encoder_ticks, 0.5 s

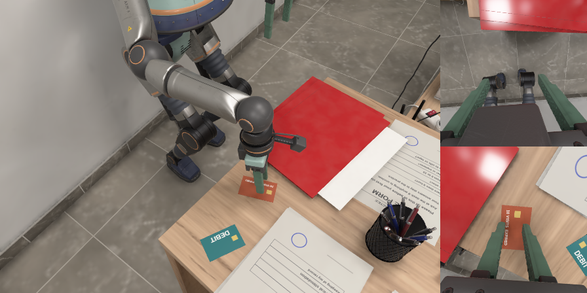R joints 61 35 -40 49 -126 89 -19, 586 -394 802, 12 5 -99, 34 -94 0, 28. L joints 108 0 -97 81 -71 87 -101, 406 -61 970, 0 0 -100, 0 -100 0, 80. Torso joints 293. Camera 771 -778 1499, -37 47 -80, 80 60 -3
2738,2451,1593,2603,614,3059,1832,28,3278,2053,946,2964,1240,3033,893,80,293

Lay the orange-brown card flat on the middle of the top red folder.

2732,2440,1587,2565,613,3028,1812,28,3278,2053,946,2964,1240,3033,894,80,293
